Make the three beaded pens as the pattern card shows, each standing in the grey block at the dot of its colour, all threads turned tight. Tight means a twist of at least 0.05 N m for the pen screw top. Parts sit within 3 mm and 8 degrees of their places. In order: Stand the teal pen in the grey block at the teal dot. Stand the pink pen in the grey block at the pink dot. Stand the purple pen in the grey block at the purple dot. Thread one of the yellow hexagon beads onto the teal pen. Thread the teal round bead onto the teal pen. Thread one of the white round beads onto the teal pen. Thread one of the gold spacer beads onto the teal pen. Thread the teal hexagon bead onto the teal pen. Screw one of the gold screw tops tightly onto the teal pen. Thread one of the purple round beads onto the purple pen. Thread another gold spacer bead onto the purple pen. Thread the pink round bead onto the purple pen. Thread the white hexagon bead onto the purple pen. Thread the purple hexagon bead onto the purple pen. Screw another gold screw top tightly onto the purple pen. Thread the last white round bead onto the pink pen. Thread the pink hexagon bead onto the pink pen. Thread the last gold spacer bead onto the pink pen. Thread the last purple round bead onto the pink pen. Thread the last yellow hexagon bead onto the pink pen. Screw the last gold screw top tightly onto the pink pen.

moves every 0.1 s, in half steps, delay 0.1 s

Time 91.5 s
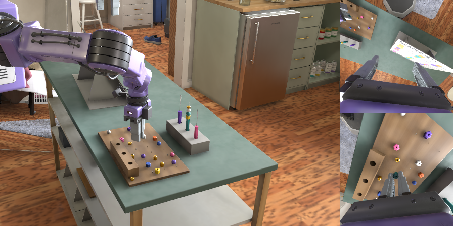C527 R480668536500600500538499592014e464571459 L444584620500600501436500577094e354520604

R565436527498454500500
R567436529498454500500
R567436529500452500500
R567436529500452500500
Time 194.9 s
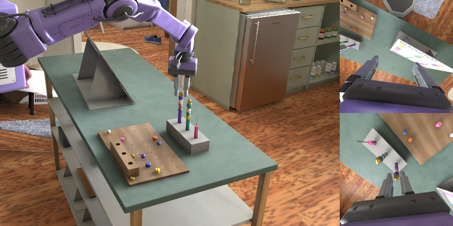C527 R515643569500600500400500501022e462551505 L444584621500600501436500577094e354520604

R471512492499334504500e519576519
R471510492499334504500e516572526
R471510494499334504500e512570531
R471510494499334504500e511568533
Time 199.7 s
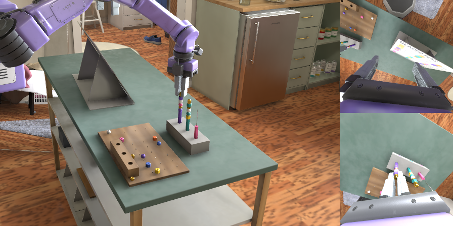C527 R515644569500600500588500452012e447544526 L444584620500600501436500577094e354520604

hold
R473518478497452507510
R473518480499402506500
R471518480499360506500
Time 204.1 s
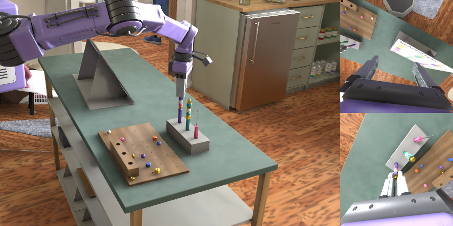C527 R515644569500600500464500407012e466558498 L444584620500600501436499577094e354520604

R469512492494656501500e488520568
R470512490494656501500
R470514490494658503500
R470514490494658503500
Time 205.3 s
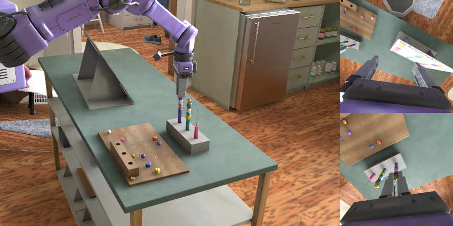C527 R515644569500600500491500600012e457546511 L444584620500600501436499577094e354520604

R471518482494660503500
R471518482494660503500
R471518482494660503500e496554553
R471518482493660505500e499560551
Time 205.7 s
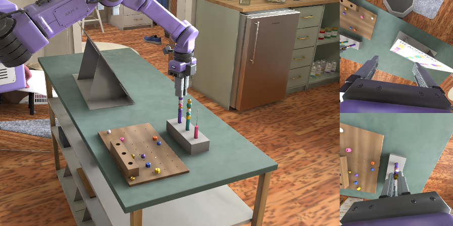C527 R515644569500600500572500570012e453544518 L444584621500600501436500577094e354520604

R473518482493662505500e501562546
R473518480495662505500
R473518480494654503500
R473518480495612505500
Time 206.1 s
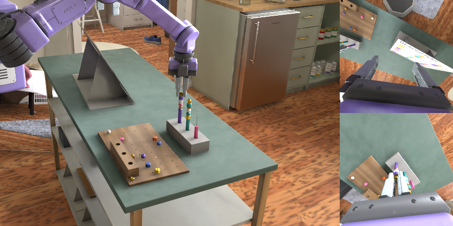C527 R515644569500600500597500477012e449544524 L444584621500600501436499577094e354520604

R473518480495564505500
hold
hold
hold
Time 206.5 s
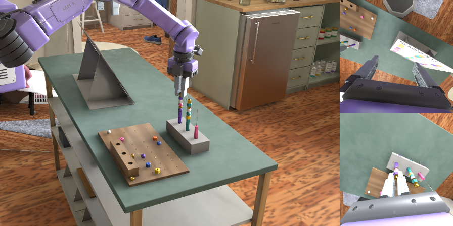C527 R515644569500600500588500452012e447544526 L444584621500600501436500577094e354520604

hold
R473518480497450507510
R473518480497400507500
R471518482497360508500
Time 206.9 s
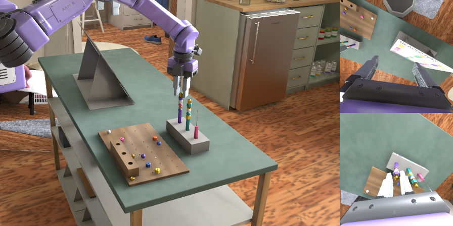C527 R515644569500600500592500462022e447544526 L444584621500600501436500577094e354520604

R471518482497346508500
R471518482499340508500
R471518482499338508500
R471518482499338506500
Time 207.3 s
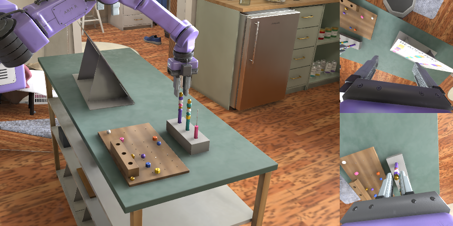C527 R515644569500600500590500544022e451544521 L444584621500600501436500577094e354520604

R469518482497338507500
R469518484497338507500
R469518484497336507500
R469518484497336507500e539574492
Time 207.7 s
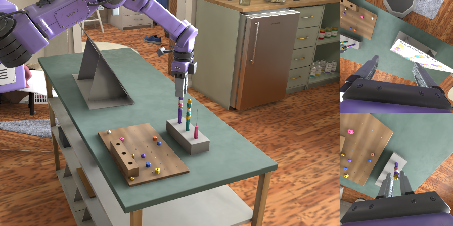C527 R515643569500600500512500599022e455545514 L444584621500600501436500577094e354520604

R469518484497336508500
R470516486497336507500
R470514488497336507500
R470514488499334506500
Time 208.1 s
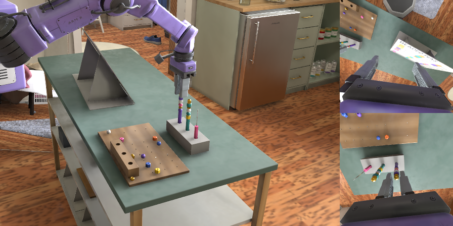C527 R515644569500600500438500579022e459548509 L444584620500600501436500577094e354520604

R468514490497334507500
R470514490499334506500
R471514492499334504500
R470514490499334504500e521574517
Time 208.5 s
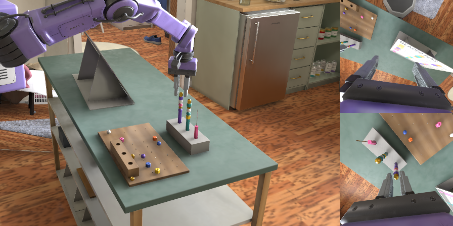C527 R515643569500600500401500490022e463552503 L444584621500600501436500577094e354520604

R471512492499334504500e517574520
R471510492499334504500e518576524
R471510494499334504500
R469510494498334502500
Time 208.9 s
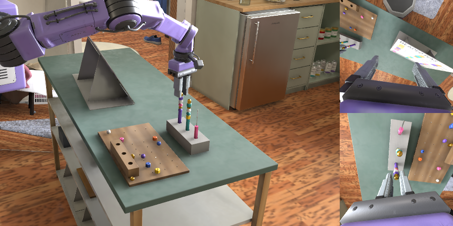C527 R515643569499600500446500416022e465557499 L444584621500600501436500577094e354520604

R469510496498334502500
R469508496498332502500
R469508498499332504500
R471508498499332504500e504564540
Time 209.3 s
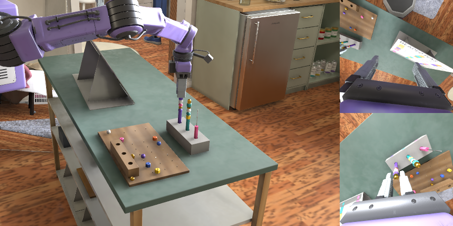C527 R514643569500600500520500402022e467560497 L444584621500600501436500577094e354520604

R471508498499340504500
R471508498498382502500
R469508498498430502500
hold
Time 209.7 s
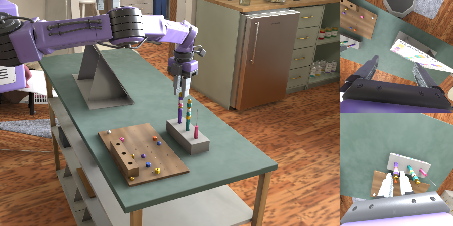C527 R515644569500600500582500443022e468565494 L444584621500600501436500577094e354520604

hold
hold
R470508500498492502500
hold
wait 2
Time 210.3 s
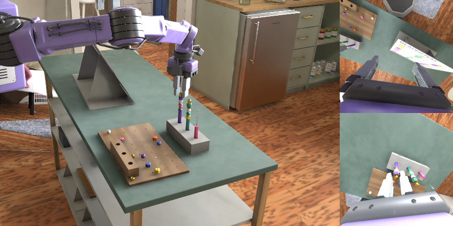C527 R515644569500600500586500449022e468565494 L444584621500600501436500577094e354520604

R469508498498542502478
R469508498496592503500
R469508498496634503500
R469508498496650503500e487508566
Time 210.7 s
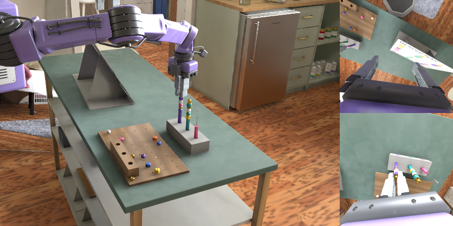C527 R515644569500600500559500419012e467563495 L444584620500600501436500577094e354520604

R469508496496654501500e490510568
R469510494496654501500e489512566
R469510494494654501500e488514570
R471510492494656503500
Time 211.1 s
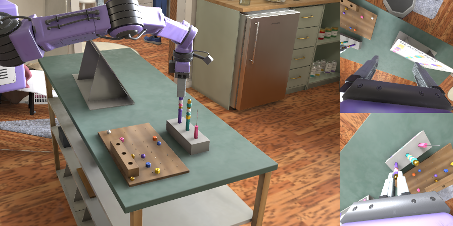C527 R515644569500600500486500401012e466560497 L444584621500600501436500577094e354520604

R471510492494656503500
R471512492494656503500
R469512492494656503500
R468512490494658501500e486518571
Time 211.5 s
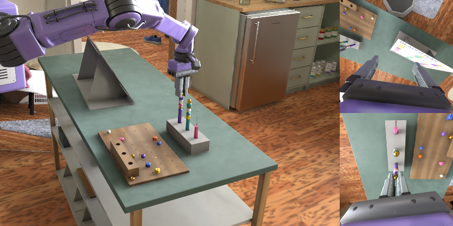C527 R515644569500600500414500449012e464555500 L444584621500600501436500577094e354520604

R468512490494658501500e488524568
R470514488494658503500
R470516488494658503500
R470516486494658503500
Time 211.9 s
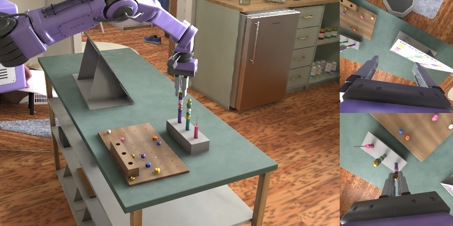C527 R515644569500600500406500535012e462551504 L444584621500600501436499577094e354520604

R470516486492658503500
R470516486492658503500e489540564
R472516486494658503500e491542562
R469516484494660503500
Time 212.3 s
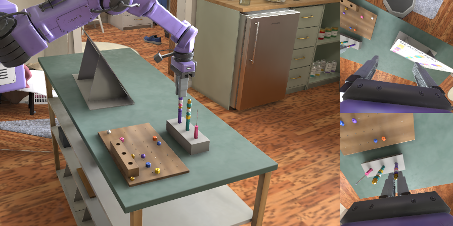C527 R515644569500600500480500598012e457547511 L444584621500600501436500577094e354520604

R469518482494660503500
R471518484495660505500
R471518482493660505500
R471518482493660505500
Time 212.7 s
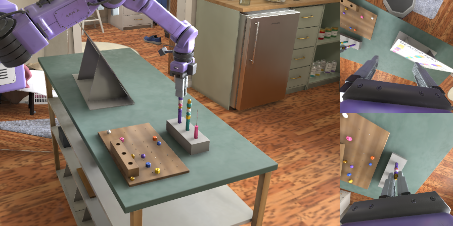C527 R515644569500600500555500584012e454545516 L444584620500600501436499577094e354520604

R471518482492660503500e497556551
R471518482492660503500
R473518480494662503500
R473518480495654505500
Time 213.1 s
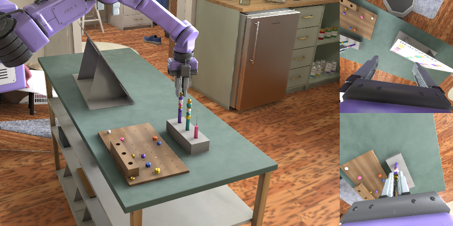C527 R515644569500600500599500510012e450544522 L444584621500600501436499577094e354520604

R473518480495612505500
R473518480495564505500
hold
hold
